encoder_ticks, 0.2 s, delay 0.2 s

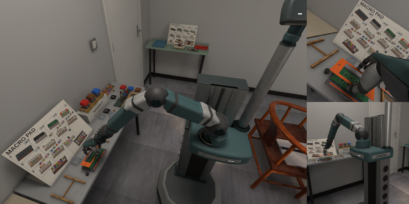R joints 78 55 85 1 18, 229 -661 819, 19 -2 -98, -3 -100 2, 34, tips 15 13 125, 15 80 125, 6 44 65. Torso joints 617. Base. Camera 640 -178 1691, -73 -18 -65, -24 97 1
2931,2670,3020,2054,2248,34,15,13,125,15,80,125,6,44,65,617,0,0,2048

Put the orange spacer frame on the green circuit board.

2933,2669,3020,2054,2247,19,16,20,123,16,73,125,6,44,65,617,-14,0,2050
